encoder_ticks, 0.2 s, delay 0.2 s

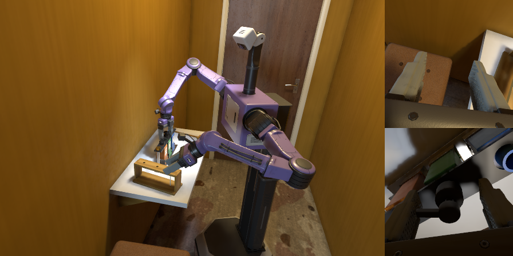R joints 126 42 39 114 89 69 82, 458 -201 147, 0 1 -100, -72 -70 0, 74. L joints 134 104 50 137 45 61 14, 493 327 279, 77 -16 -62, -21 -98 0, 56. Torso joints 810. Base. Camera 581 1222 879, -18 -89 -43, -98 17 5
3484,2521,2495,3340,3061,2827,2978,74,3572,3233,2614,3608,2557,2743,2210,56,810,0,0,2048

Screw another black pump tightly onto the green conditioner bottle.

3489,2516,2488,3337,3074,2821,2283,74,3572,3232,2615,3608,2557,2744,2210,56,810,0,0,2048
